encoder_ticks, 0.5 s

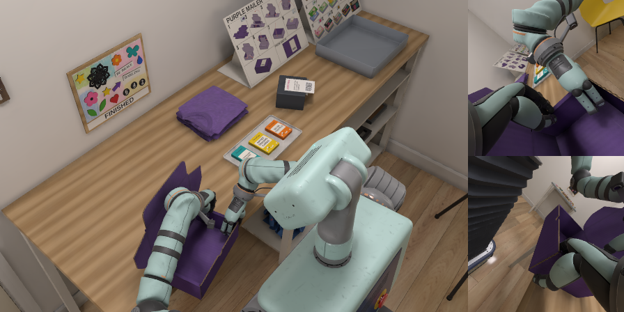R joints 28 44 -32 109 101 -84 -23, 386 -133 824, 0 5 -100, 0 100 5, 20, tips 13 23 104, 18 56 105, 4 56 105. L joints 54 16 -47 91 74 -75 14, 455 -101 887, 3 -10 -99, -31 95 -11, 3, tips 13 -30 104, 17 -45 104, 4 -47 104. Torso joints 256. Base. Camera -118 451 1974, 45 -52 -73, -76 -65 0
2361,2543,1681,3286,3202,1090,1783,20,13,23,104,18,56,105,4,56,105,2664,2225,1512,3081,2888,1192,2202,3,13,-30,104,17,-45,104,4,-47,104,256,0,0,2048

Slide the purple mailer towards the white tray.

2403,2534,1663,3237,3264,1051,1719,11,13,27,104,17,51,105,3,52,105,2656,2220,1502,3063,2879,1198,2186,10,13,-30,104,18,-54,107,3,-51,106,255,0,0,2048
